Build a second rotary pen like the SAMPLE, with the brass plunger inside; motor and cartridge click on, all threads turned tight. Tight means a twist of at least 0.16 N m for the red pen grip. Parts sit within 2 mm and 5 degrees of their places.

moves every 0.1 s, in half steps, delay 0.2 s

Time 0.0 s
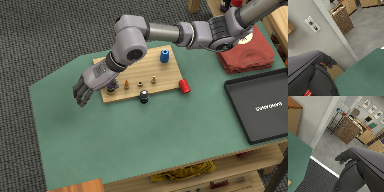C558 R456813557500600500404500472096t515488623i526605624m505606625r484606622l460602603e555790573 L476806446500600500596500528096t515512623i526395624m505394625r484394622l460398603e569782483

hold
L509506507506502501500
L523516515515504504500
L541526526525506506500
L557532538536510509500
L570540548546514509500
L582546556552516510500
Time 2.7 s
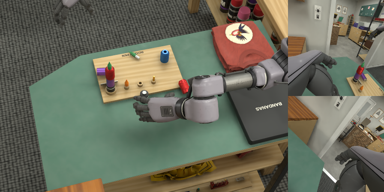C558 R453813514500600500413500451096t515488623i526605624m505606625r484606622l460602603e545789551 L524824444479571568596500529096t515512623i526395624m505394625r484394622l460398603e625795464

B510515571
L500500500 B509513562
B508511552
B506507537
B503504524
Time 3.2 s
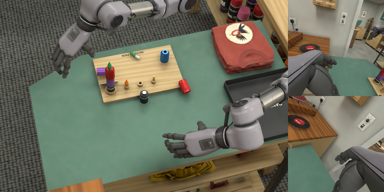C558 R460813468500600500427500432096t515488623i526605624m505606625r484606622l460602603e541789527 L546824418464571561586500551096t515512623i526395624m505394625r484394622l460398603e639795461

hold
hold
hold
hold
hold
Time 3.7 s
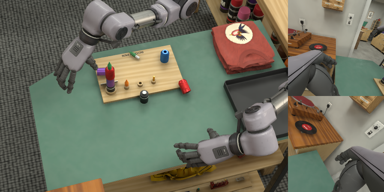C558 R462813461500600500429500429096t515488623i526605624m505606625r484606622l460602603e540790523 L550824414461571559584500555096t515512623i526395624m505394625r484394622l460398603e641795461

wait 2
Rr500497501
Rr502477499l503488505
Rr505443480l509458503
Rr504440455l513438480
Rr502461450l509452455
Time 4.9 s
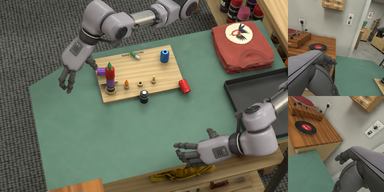C558 R462813461500600500429500429096t515488623i526605624m505606625r489539569l473538561e540790523 L550824414461571559584500555096t515512623i526395624m505394625r484394622l460398603e641795461

R495526531498526486500t500509501i499491501m500491500
R493538546495538481500t500510501i499490500m500489500
R491548558494548475500t500510500i499490500m500489500
R490554566496558472500t500510500i499490500m500489500
R491556572496564474500t500511500i499490500m500489500
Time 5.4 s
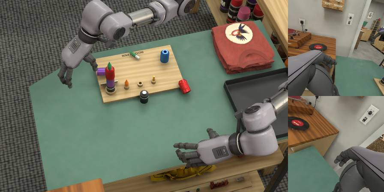C558 R461820470514599495414509450078t515500625i525593625m505594625r489540566l473537560e539791531 L550824414461571559584500555096t515512623i526395624m505394625r484394622l460398603e641795461

R492558578497568478500t500511500i499489500m500489500
R494558580499568480500t500502500i500501500m500499500
R497558582501570484500t501516499i500494500m500493499r500500498l500500498
R501560583504572487500t499500500i500498500m500498500r500500499l500501500
R511560581505570491500t500502500m500495500r500500501l500500501
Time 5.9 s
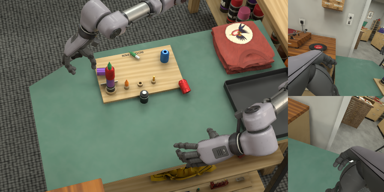C558 R460835490526595480404528507055t515513624i524583626m505582625r489540566l473537559e538793545 L550824414461571559584500555096t515512623i526395624m505394625r484394622l460398603e641795461

R516560578507572495500t500503500i500497500m500498500r500500501l500500501
R523554569508572499500t501523496i499489499m500490498r500500498l500500498
R532552560507572503500t500501500i500498500m500499500r500500499l500500499
R538544549506568509500r500500501
R543540540506566511500l500500501
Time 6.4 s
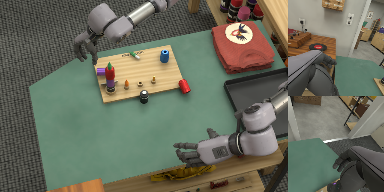C558 R464850509513595471429529564029t516529623i523573625m505573624r489540565l473538558e545794552 L550824414461571559584500555096t515512623i526395624m505394625r484394622l460398603e641795461

R543532528506560513500r500500501
R537528518504552514500
R532530513504544514500t500499500
R526532510504534512500
R517532505501524508500
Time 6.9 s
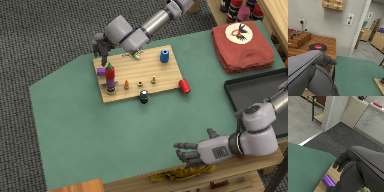C558 R473859516488596475467520592045t515517624i523577626m505577625r489540566l473538559e556796549 L550824414461571559584500555096t515512623i526395624m505394625r484394622l460398603e641795461

R510528502501514506500
R504516499
hold
R498500500
hold
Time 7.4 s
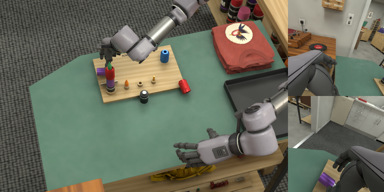C558 R476864517480596478477517596045t515516624i523577626m505577625r489540566l473538559e558796546 L550824414461571559584500555096t515512623i526395624m505394625r484394622l460398603e641795461

hold
R498516498
R495532497
R495542495
R495542497
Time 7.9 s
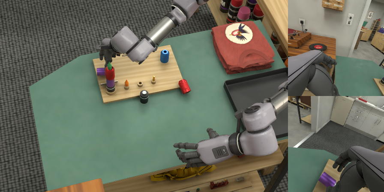C558 R475868517481596478477517596045t515516624i523577626m505577625r489540566l473538559e556796545 L550824414461571559584500555096t515512623i526395624m505394625r484394622l460398603e641795461

R495538497
R495530497t500502500i500497500m500499500
R498518498t500505500i499494500m500495500
R500508500t500505500
R500502500t500505500i499494500m500495500
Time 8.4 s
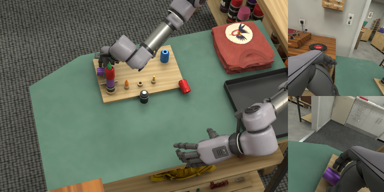C558 R474876516480596478477517596042t515518624i523574626m505575625r489540566l473538559e553795542 L550824414461571559584500555096t515512623i526395624m505394625r484394622l460398603e641795461

Rt500504500i499494500m500495500
Rt500504500i499494500
Rt500504500i499493500m500495500
Rt500500499i500498499m500495500
Ri500499499
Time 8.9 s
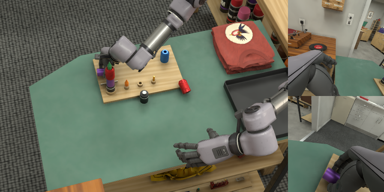C558 R474877516480596478477517596029t515523625i522567626m505568625r489540566l473538559e553795542 L550824414461571559584500555096t515512623i526395624m505394625r484394622l460398603e641795461

Rm500495500
Rm500495500
Rt500503500i500499500m500499500
R500498500t501508499i500497499m500499498r500500498l500500499
R500488500t501512498i500495499m500497498r500500497l500500497
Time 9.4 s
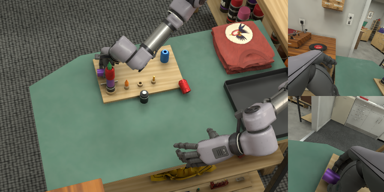C558 R474877516480596478477517596028t515522624i522566625m505563626r489540566l473538559e553795542 L550824414461571559584500555096t515512623i526395624m505394625r484394622l460398603e641795461

R500478500m500495498r500500497
R500468500t500511498i499494499m500494498r500500497
R500464500r500500497l500500498
R500464500r500500497l500500498
R500470500t501511498r500500497l500500498
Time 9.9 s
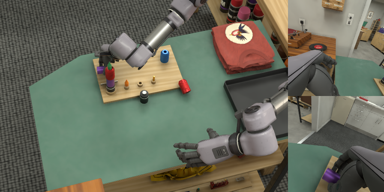C558 R474871516480596478477517596025t514524624i522565625m505564625r489540562l473538556e555795544 L550824414461571559584500555096t515512623i526395624m505394625r484394622l460398603e641795461

R500482500t502511498r500501497l500501498
hold
Rr500501498l500501498
hold
R500500500500502498500
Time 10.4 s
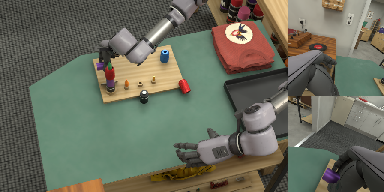C558 R474867516480596478477517596025t515524624i522565625m505564625r488541558l473539553e556795545 L550824414461571559584500555096t515512623i526395624m505394625r484394622l460398603e641795461

R505500503495508495500t501509498r500501499l500501499
R509500505490514487500m500495498l500501499
R517500505485520480500r500501499
R523498504480524473500r500501499
R533496501476524465500t501508499i500495499
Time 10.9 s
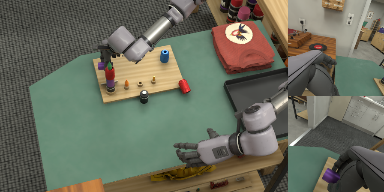C558 R477867516486595474488525596025t515524624i522565625m505564625r488542556l472540551e554795546 L550824414461571559584500555096t515512623i526395624m505394625r484394622l460398603e641795461

R540494494474524462500
R545488487473522456500
R546484483472520454500t501509498i500496499m500496499
R546480483474518453500
R548478482474518451500
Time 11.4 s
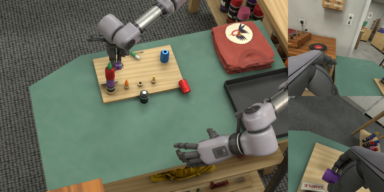C558 R487864513510588453520545587026t515524624i522565626m505564625r488543556l472540551e547794554 L550824414461571559584500555096t515512623i526395624m505394625r484394622l460398603e641795461

R545480487476520451500
R539484490478524453500
R537488488480526452500
R536490482482526452500
R536492472483528454500
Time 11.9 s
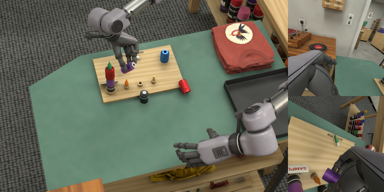C558 R500859509531567433555545570025t515524624i522565626m505564626r488543556l472540551e538791564 L550824414461571559584500555096t515512623i526395624m505394625r484394622l460398603e641795461

R537494464483528456500
R538498458483530456500
R535502454483530458500
R529504455484528462500
R524506458487526466500
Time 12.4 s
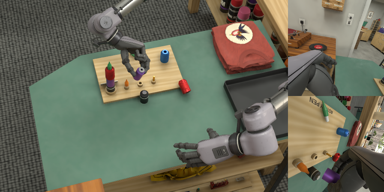C558 R509857498533542416585526546025t515524624i522565626m505564625r488543556l472540551e534790563 L550824414461571559584500555096t515512623i526395624m505394625r484394622l460398603e641795461

R517512465490522473500
R512518474493518479500
R508520485496510488500
R503518493497504494500
R502512498
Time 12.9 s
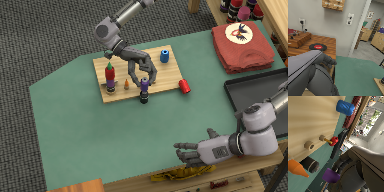C558 R513860490525528407596509528025t515524624i522565626m505564625r488543556l472540551e532790557 L550824414461571559584500555096t515512623i526395624m505394625r484394622l460398603e641795461

hold
hold
hold
R498504500502500502500
R498508500t500508498
R500510500500500502500
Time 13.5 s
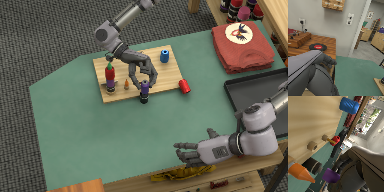C558 R513862490525527407596508528025t515524624i522565626m505564625r488543556l472540551e532790554 L550824414461571559584500555096t515512623i526395624m505394625r484394622l460398603e641795461

R500510500500500502500
R500510500
R498508500
R500508500
R500508500
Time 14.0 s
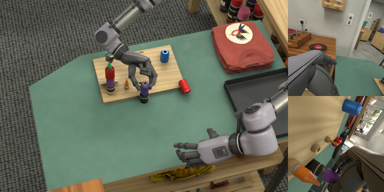C558 R513864490524529407595510528026t515524624i522565626m505564625r488543556l472540551e531790552 L550824414461571559584500555096t515512623i526395624m505394625r484394622l460398603e641795461

R500508500
R500508500
hold
hold
hold
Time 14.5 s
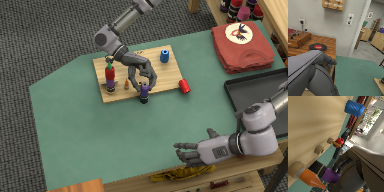C558 R513866490524528407595510528026t515524624i522565626m505564625r488543556l472540551e529790550 L550824414461571559584500555096t515512623i526395624m505394625r484394622l460398603e641795461

Rt500504499i500498499m500498499
Rt501500500i500501500m500499500
Rt500499500m500501500
R498498502i500501500
R496488511t500499500i500501500m500502500
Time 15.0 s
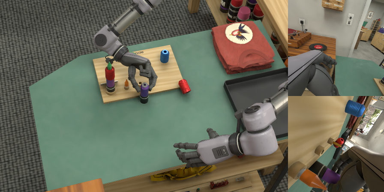C558 R513866490524529407595510528028t515522624i522566625m505564626r488543556l472540551e529790550 L550824414461571559584500555096t515512623i526395624m505394625r484394622l460398603e641795461

R493476519500500502500i500502500m500502500
R492470524499498504500t500495500i500505500m500505500
R494470525497496507500t501500500i500503500m500504500r500498505l500499504
R495476519490490516500t500502500r500499505l501498505
R495486519484482527500t500504500r500499505l501498506
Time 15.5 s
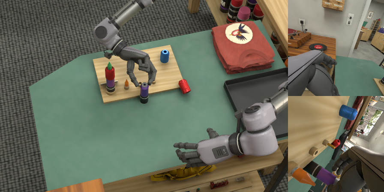C558 R512861494525529408595512530035t515519624i523570625m505569626r488543556l472540552e532790559 L550824414461571559584500555096t515512623i526395624m505394625r484394622l460398603e641795461

R495494517479474536500t500504500i500499500r500499505l500499504
R495496517476470542500r500499505l500500503
R493496517471464547500r500499504
R493496519471460547500
R493494517471458547500
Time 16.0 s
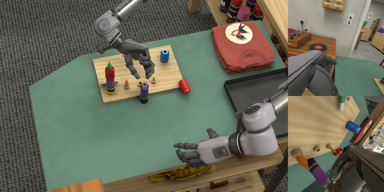C558 R511858499539522410575549544030t515524624i522569625m505570626r489541565l473538559e534790565 L550824414461571559584500555096t515512623i526395624m505394625r484394622l460398603e641795461

R492494515471456549500
R494494513473454547500
R496492511471454545500
R497490507470454543500
R499490504470452543500
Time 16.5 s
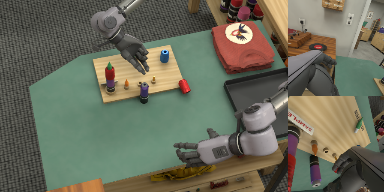C558 R510856504563522426528583548030t515525624i522569625m505570626r489540566l473538559e538790568 L550824414461571559584500555096t515512623i526395624m505394625r484394622l460398603e641795461

R498488498470452543500
R499488494472454543500
R501488492470454543500
R504486487470452543500
R504484485470452543500
